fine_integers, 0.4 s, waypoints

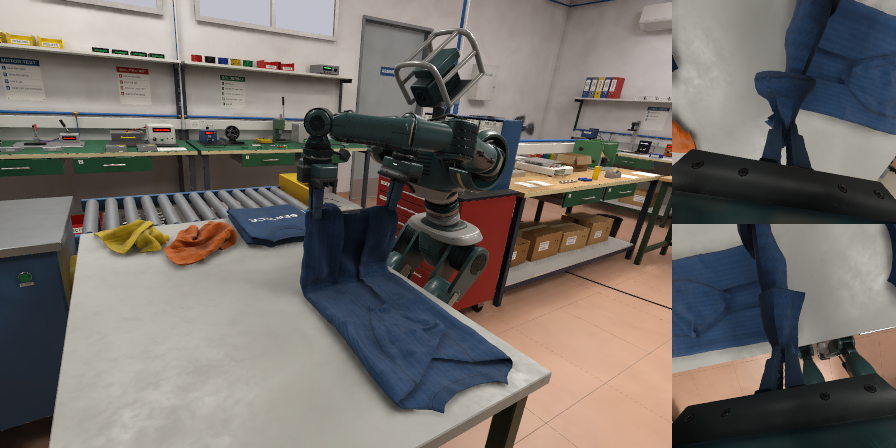R 349 192 1010, 21 0 -98, 0 -100 0, 5. L 574 187 1010, 1 0 -100, 0 100 0, 8. Base. Camera 966 928 1274, -49 -81 -33, -86 50 6
34878,19202,100983,31205,50,3251,472,57404,18735,101045,-31,31345,26,785,0,0,0

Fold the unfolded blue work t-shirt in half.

34838,19254,100987,31182,49,3249,0,57381,18813,101053,-37,31336,24,674,354,6528,0
